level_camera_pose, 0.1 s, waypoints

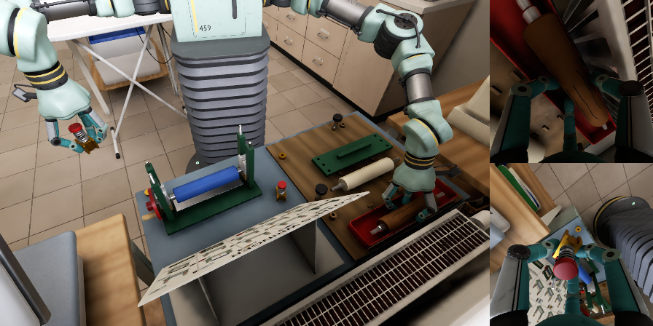R -364 389 419, 0 100 0, 61 0 79, 20, tips 0 -28 146, 9 9 142, -8 9 142. L 432 607 360, 13 95 -27, 41 -30 -86, 46, tips 0 40 147, 22 -17 145, -20 -16 145. Base. Camera 1369, -2 75 66, 100 2 0
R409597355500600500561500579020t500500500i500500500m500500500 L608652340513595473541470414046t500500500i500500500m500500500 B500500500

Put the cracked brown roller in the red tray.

R409597355500600501561499579005t500531483i503481496m498480494 L608652340513595473541470414051t500503500i503500500m497499500
